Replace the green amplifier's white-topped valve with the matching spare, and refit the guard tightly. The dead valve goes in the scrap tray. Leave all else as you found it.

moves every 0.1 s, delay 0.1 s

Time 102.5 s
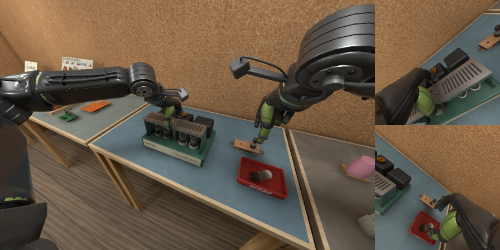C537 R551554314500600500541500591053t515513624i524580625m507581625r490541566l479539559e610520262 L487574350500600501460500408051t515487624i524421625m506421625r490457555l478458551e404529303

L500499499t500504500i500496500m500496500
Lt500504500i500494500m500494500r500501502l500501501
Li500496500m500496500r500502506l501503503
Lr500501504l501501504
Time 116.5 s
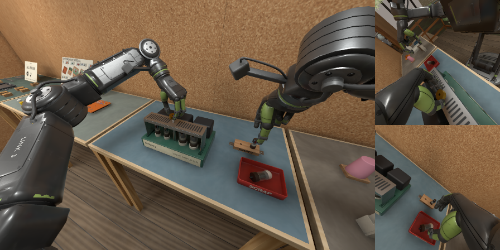C537 R551555314500600500541500591053t515513624i524580625m507581625r490541566l479539559e610520262 L488563350500600500418500557020t514477624i524442625m506442625r490457556l478458551e422539316

L490498503500490500500
L490500504501489500500
L490500504501488500500e486498493
L489500504500488500500
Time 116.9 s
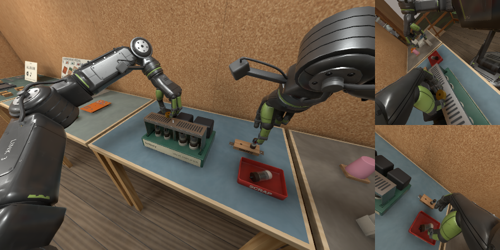C537 R551555314500600500541500591053t515513624i524580625m507581625r490541566l479539559e610520262 L484563352500600501410500544020t514477624i524442625m506442625r490457556l478458551e417539314

L489500504500488500500
L490501504500488500500
L490500504500489500500
L490501504500489500500
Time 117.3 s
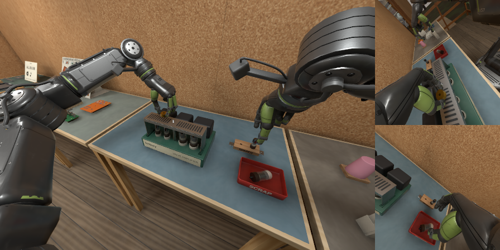C537 R551555314500600500541500591053t515513624i524580625m507581625r490541566l479539559e610520262 L479564354500600500404500527020t514477624i524442625m506442625r490457556l478458551e411539311

L492507503501491500500
L496513501501495500500
L499512499500498500500
L500506499500499500500
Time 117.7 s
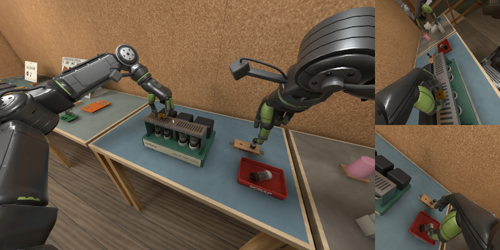C537 R551555314500600500541500591053t515513624i524580625m507581625r490541566l479539559e611520262 L476568355500600501401500516020t514477624i524442625m506442625r490457556l478458551e407541309

hold
hold
L500499499t502485497i498508497m500506497
L500498499t501495499i499503499m500502499
L500497499t500501500i500499500m500499500
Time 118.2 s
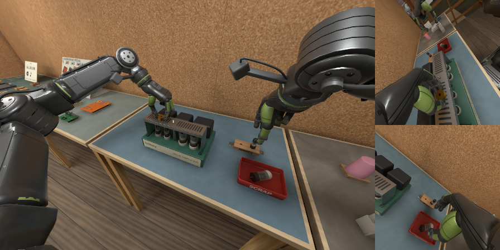C537 R551555314500600500541500591053t515513624i524580625m507581625r490541566l479539559e610520262 L476569355500600501401500516020t514477625i524442625m507443625r490457556l478458551e406542309

L500496499t500503500i500497500m500497500
L500495499t500504500i500495500m500495500
L501492499t500515499i500480499m500478499r500500503l500502504
L501485499i500477500m500477500r500501504l500501503e504491500
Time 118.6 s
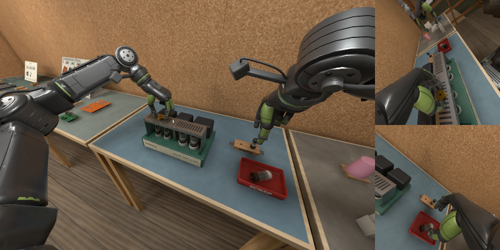C537 R551555314500600500541500591053t515513624i524580625m507581625r490541566l479539559e610520262 L476568355500600501401500516026t514481625i524439625m507440625r490457556l478458551e406541309

L500480499t501506500i500483500m500483500r500502507l501502506
L500485498t501499500l501500503
Lr500500503l500500503
Lt500498500r500500502l500500502
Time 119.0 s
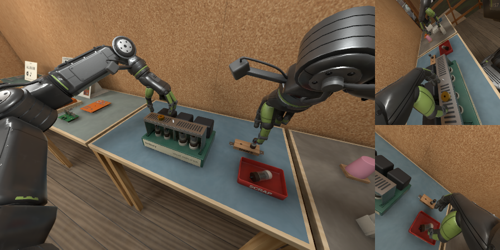C537 R551555314500600500541500591053t515513624i524580625m507581625r490541566l479539559e610520262 L476562356500600501401500516059t515492624i524418625m507418625r490459562l478460556e408538309

Lr500500502
Lt500499500
Ll501500501
Lt500500501i500499500m499501500r500500501
Lt500505501i498493501m499510497
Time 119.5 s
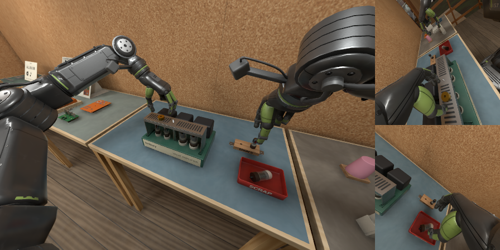C537 R551554314500600500541500591053t515513624i524580625m507581625r490541566l479539559e610520262 L476562355500600501401500516056t515489624i524418625m507418625r490459565l478460558e408538309

Lt500514501i495484501m498529480
Lt500519499i494480499m500535461
Lt500518497i493485497m501526459r500501500
Lt500510498l500501501
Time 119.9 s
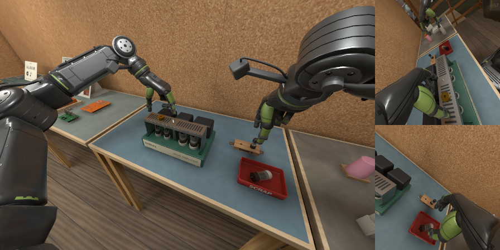C537 R551555314500600500541500591053t515513624i524580625m507581625r490541566l479539559e610520262 L476562355500600501401500516065t515505625i519399625m505451596r490459566l479460559e408538309

Lt500505499
Lm500501494
Lm500500495
hold
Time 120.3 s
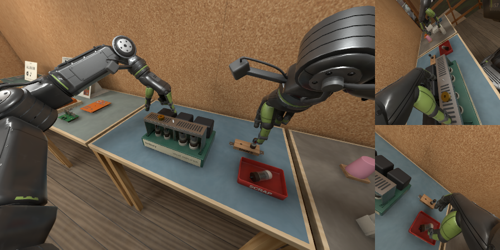C537 R551555314500600500541500591053t515513624i524580625m507581625r490541566l479539559e610520262 L476562355500600501401500516069t515512623i515399625m506457578r490460566l479461560e408538309

hold
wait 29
L500499498502496499500t500490501i500505500
L500499498504492499500t500483501i500511500
L500498498507488499500t500485501
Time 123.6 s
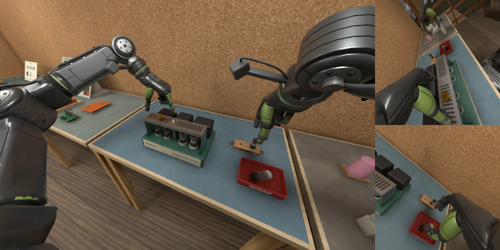C537 R551555314500600500541500591053t515513624i524580625m507581625r490541566l479539559e610520262 L476562355500600502401500514067t515510623i515401626m506456574r490460566l478461560e407538308

L500499497509485500500t500487500
L500499497510484500500t500486500i500507499
L500499497509484501500t500488500i500512500
L500499497509485501500t500495500i500512500
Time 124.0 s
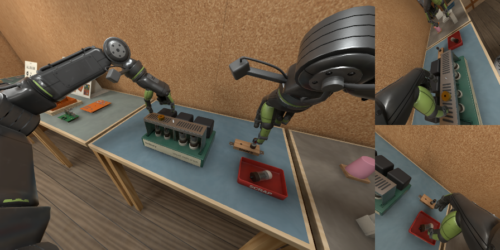C537 R551554314500600500541500591053t515513624i524580625m507581625r490541566l479539559e611520262 L475562355499599511400500496045t515493624i515410625m506456574r490460566l478461560e400538303

L501500497510485502500t500498500i500505500e490494489
L501500497510484502500t500503500
L502499497509484503500t500497500i500504500m500500499l500499499
L501500498508485503500t500498500i500502500m500501500l500499500
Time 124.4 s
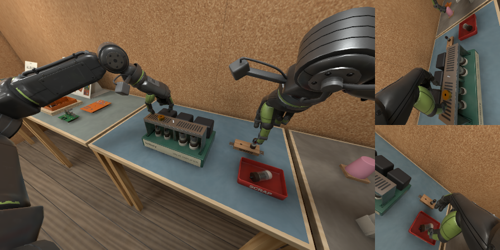C537 R551555314500600500541500591053t515513624i524580625m507581625r490541566l479539559e611520262 L475562355493597524404500473031t515485624i515422625m506456574r490460566l478461560e396536299

L502500498509485504500t500494499i500506499m500500499l501500499
L502501498509484504500t500499500i500499500m500500501l501500500
L502501497508484505500i500499500
L502501498507485506500
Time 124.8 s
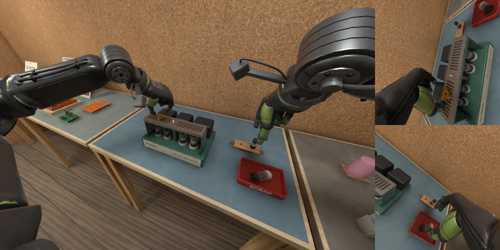C537 R551555315500600500541500591053t515513624i524580625m507581625r490541566l479539559e611520262 L475563355479592535414500448025t515481624i515426625m506457574r490460566l479461559e396534299

L502501498508485506500e515485506
L503501499508484506500
L502501499507484506500
L502502499506485507500
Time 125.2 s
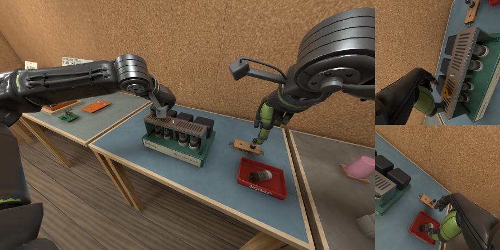C537 R551555315500600500541500591053t515513624i524580625m507581625r490541566l479539559e610520262 L475564355465586538427500432028t515483624i515424625m506457575r490460566l479461559e402528301

L502502499506485508500
L503502500505484508500
L502502500505484508500
L501502499504488507500
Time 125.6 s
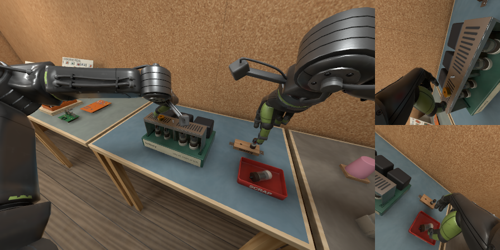C537 R551555315500600500541500591053t515513624i524580625m507581625r490541566l479539559e610520262 L475565355445577534447500415028t515483624i515424625m506457575r490460566l479461559e413523306

L501501499503492505500
L500500499501495502500
hold
L500499499500500500500
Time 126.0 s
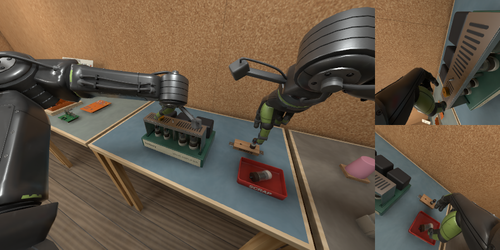C537 R551555314500600500541500591053t515513624i524580625m507581625r490541566l479539559e610520262 L475565355436571529459500409028t515483624i515424625m506457575r490460566l479461559e421521309

hold
L500500499t500495500i500504500
L500504499e501499499
L500507499t500495500i500504500
L500507499t500496500i500504500
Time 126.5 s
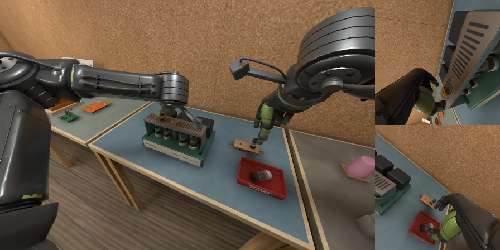C537 R551555314500600500541500591053t515513624i524580625m507581625r490541566l479539559e610520262 L475566355436571528460500409023t515480624i515427625m506457575r490460566l479461559e421520309

L500506499t500496500i500504500
L500505499t500496500i500504500
Lt500496500i500504500
Lt500496500i500504500
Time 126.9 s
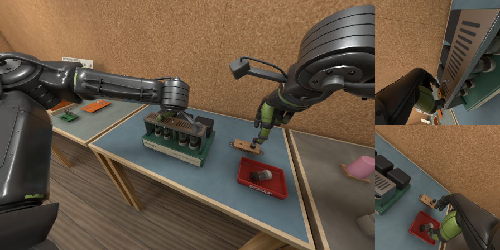C537 R551554314500600500541500591053t515513624i524580625m507581625r490541566l479539559e610520262 L475569355436571528460500409016t515475624i516431625m506457575r490460566l479461559e422521310

Lt500495500i500504500
Lt500499500i500501500
L500499499t500494498i500506498m500500499
Lt501489497i501511497m500500497r500500497l500500498
Lt501486496i502514496
Lm500500497r500500497l501500497
